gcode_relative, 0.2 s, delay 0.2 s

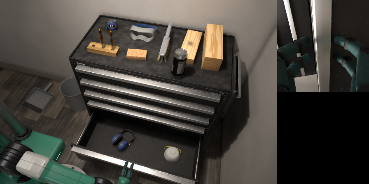R 480 248 224, 0 98 -17, 0 -17 -98, 42, tips 18 -30 146, 18 28 146, -18 28 146, -18 -30 147. Camera 679 -172 1552, -19 59 -78, 96 28 -1

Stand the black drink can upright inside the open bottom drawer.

G91 G1 X-0.2 Y-19.5 Z0.1 A0.0 B0.0 C0.0 S40.0
